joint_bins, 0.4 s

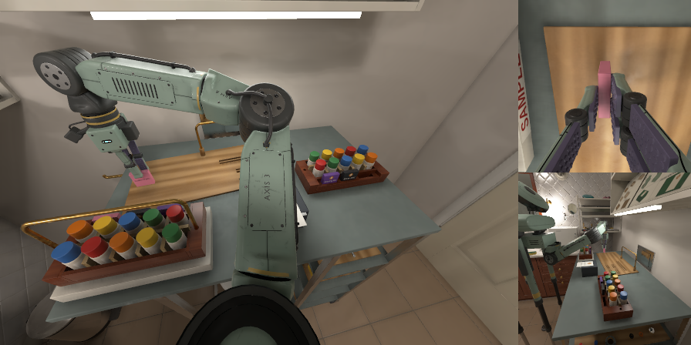R joints 17 117 -80 92 117 -98 159, 641 280 93, 0 0 -100, 99 17 0, 12. Torso joints 618. Base. Head -8 43. Camera 238 -11 420, 72 -10 -68, -13 -99 0

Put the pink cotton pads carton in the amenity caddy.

182 129 152 162 135 125 117 21 129 128 128 128 128 128
